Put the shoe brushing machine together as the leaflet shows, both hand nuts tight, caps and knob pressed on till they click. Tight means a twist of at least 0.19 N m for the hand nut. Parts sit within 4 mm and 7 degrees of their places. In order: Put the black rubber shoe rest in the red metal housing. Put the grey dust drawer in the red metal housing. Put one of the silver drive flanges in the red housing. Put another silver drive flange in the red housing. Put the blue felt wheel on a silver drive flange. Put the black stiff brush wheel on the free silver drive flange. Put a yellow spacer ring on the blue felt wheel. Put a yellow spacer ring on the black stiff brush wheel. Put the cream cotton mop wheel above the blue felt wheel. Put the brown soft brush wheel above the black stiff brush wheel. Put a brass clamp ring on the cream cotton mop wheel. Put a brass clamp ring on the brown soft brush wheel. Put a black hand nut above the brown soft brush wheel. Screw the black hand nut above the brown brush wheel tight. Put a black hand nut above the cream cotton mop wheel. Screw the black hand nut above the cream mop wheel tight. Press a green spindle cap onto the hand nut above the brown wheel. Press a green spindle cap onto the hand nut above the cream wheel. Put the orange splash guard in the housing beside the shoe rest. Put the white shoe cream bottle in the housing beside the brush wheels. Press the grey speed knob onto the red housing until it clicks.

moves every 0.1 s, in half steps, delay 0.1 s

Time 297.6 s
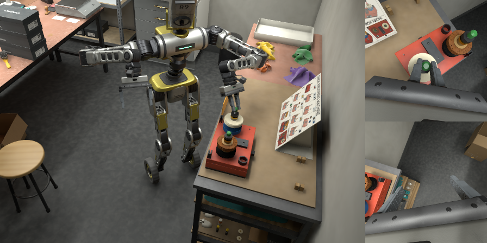C542 R460722515512582444402500479110e395702581 L577752549527582449412500453020e611723627

L500502500
hold
hold
L500508500
L500514500
L500518500
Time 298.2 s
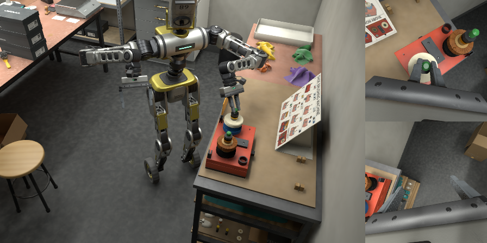C542 R460722515512582444402500479110e395702581 L577753549527582449412500452020e611724627

L500516500
hold
hold
hold
L500506500e502496501
L500500500e499488497
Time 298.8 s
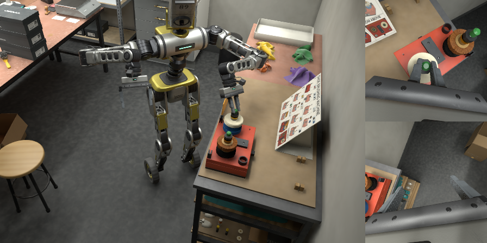C542 R460722516512582444402500479110e395702581 L577754549528581449412500453020e611724627

L500498500e499492497
hold
hold
hold
hold
L500498500500500500516
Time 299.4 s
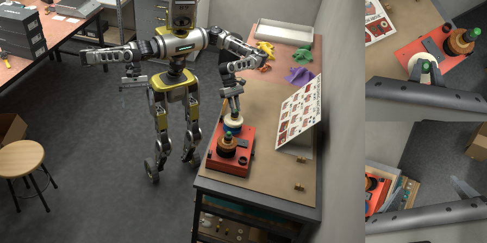C542 R460722515512582444402500479110e395703581 L577754549527582449412500452020e611723627

hold
hold
hold
L499496502
L494476513
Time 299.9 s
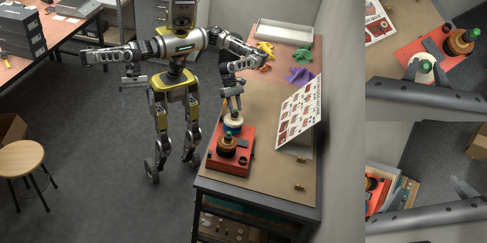C542 R460722515512582444402500479110e395703581 L577753549527582449412500452036e611723627

L487456525
L485458543506506499500
L486474559512514501500
L492504568518522503500
L496530570522528503500
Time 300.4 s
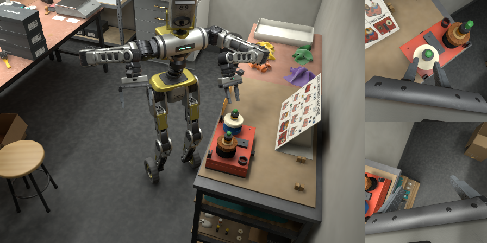C542 R460722515512582444402500479110e395703581 L573746562522585453408502461036e615719631

L497542571525530503500
L497542571525530503500
L497542571523530501500
L497542571523528501503
L499542572525528503500
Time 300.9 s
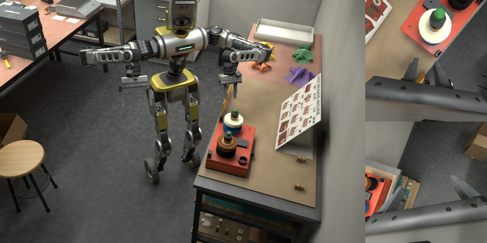C542 R460722515512582444402500479110e395703581 L573756579510594467401506487036e620723641

L499540572525530503500
L499540572525530503500
L499540572523528501500
L499540572523528501500
L500538570523528501500
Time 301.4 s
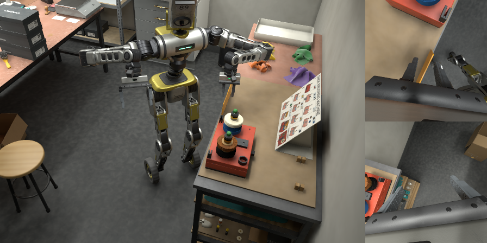C542 R460722515512582444402500479110e395703581 L572767599502599487401504516039e624726652

L500530556519522501500
L500522542513516502500
L500512522509510501500
L500504507
hold
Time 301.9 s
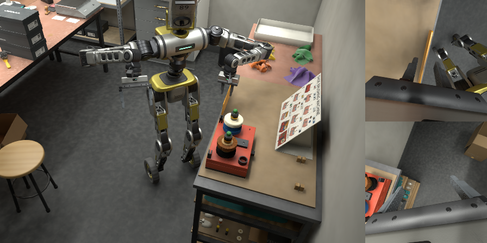C542 R460722516512582444402500479110e395703581 L572773611500600500405500532039e626729658

hold
L501518498498498499500
L503536499498496499500
L503540499
L501534498
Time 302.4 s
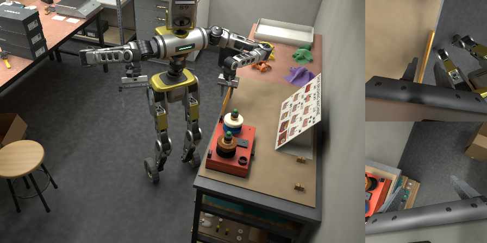C542 R460722515512582444402500479110e395703581 L573778611500600500405500530039e625730659

L500528500
L500524500
L501514498
L500506500
hold
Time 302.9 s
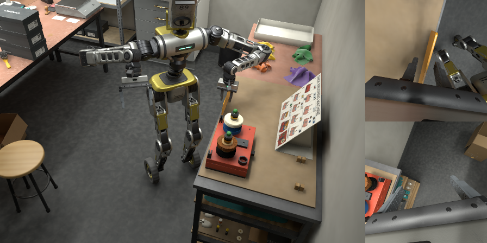C542 R460722515512582444402500479110e395703581 L573785610500600499405501530039e625733660

hold
L500498500500500500461
Le499492497
hold
hold
